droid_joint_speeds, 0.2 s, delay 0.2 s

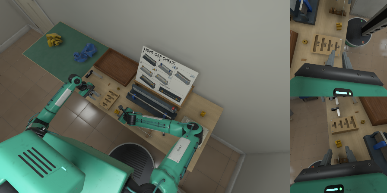R joints 60 17 -109 104 27 -33 -145, 413 141 961, 16 68 -71, 98 -20 3, 45. L joints 1 44 -3 104 72 -97 95, 443 371 995, -9 -44 -89, -98 19 0, 24. Torso joints 867. Base. Camera 220 -218 2022, 33 21 -92, 40 -91 -6

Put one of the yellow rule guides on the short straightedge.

[0.45, -0.49, -0.63, -0.42, 0.51, 0.74, -0.08, 0.59, -0.01, 0.00, 0.00, 0.01, 0.00, 0.00, 0.01, 0.78, 0.000, 0.000, 0.000, 0.00]
